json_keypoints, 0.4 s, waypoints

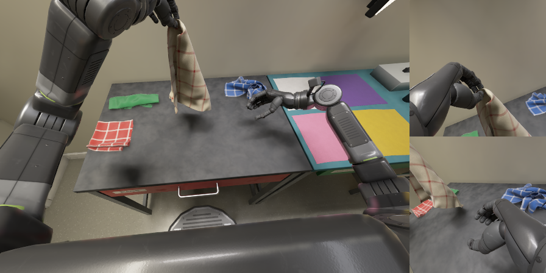R 455 -229 974, -22 79 -57, 96 26 0, 47, tips 15 16 124, 21 77 125, 4 78 126, -12 78 121, -27 80 109. L 517 29 1250, 51 -32 -80, -85 -1 -53, 0, tips 15 -42 123, 21 -57 125, 4 -57 125, -13 -52 122, -28 -54 110. Base. Head -5 56. Camera 70 -8 1411, 54 -5 -84, -9 -100 0
{"right": {"points": [481.0, -324.2, 1042.5, 422.9, -238.2, 973.7, 487.1, -220.6, 973.6], "thumb": [14.7, 15.8, 124.5], "index": [21.4, 77.1, 125.2], "middle": [3.7, 77.7, 125.5], "ring": [-12.4, 78.5, 121.3], "little": [-27.4, 80.3, 109.2]}, "left": {"points": [456.0, 68.0, 1346.2, 508.2, 29.0, 1244.9, 525.3, 29.3, 1255.6], "thumb": [15.3, -41.9, 122.6], "index": [21.3, -57.5, 124.8], "middle": [4.2, -56.8, 125.3], "ring": [-12.7, -51.6, 121.9], "little": [-27.8, -54.2, 109.6]}, "base": [0.0, 0.0, 0.000], "head": [-0.087, 0.976]}

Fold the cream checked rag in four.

{"right": {"points": [481.0, -324.3, 1042.5, 422.9, -238.3, 973.7, 487.0, -220.8, 973.6], "thumb": [14.7, 15.9, 124.5], "middle": [3.7, 77.8, 125.5], "ring": [-12.3, 78.6, 121.3], "little": [-27.6, 80.6, 109.6]}, "left": {"points": [456.9, 63.5, 1344.5, 514.5, 33.4, 1243.1, 531.2, 37.0, 1253.5], "thumb": [16.7, -48.7, 119.7], "index": [20.6, -52.1, 122.8], "middle": [4.4, -54.2, 124.6], "ring": [-12.7, -51.5, 121.9], "little": [-27.8, -53.4, 109.6]}, "base": [0.0, -0.2, 0.000], "head": [-0.085, 0.976]}
